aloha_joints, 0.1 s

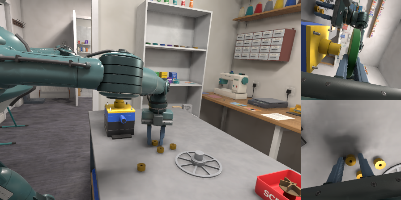R joints 89 30 -101 77 -88 79 -18, 543 -166 17, -1 -1 -100, 91 -43 0, 35. L joints 97 45 -118 89 20 60 154, 470 61 196, -15 -99 0, 1 0 100, 16. Torso joints 365. Base. Camera 203 -714 323, 48 85 -22, 88 -48 6
[1.699, 0.788, -2.064, 1.559, 0.357, 1.043, 2.686, 0.14, 1.561, 0.523, -1.765, 1.345, -1.533, 1.382, -0.313, 0.32, 0.365, 0.000, 0.000, 0.000]

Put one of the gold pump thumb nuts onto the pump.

[1.697, 0.788, -2.063, 1.560, 0.358, 1.044, 2.683, 0.12, 1.561, 0.523, -1.765, 1.344, -1.532, 1.383, -0.313, 0.00, 0.365, 0.000, 0.000, 0.000]
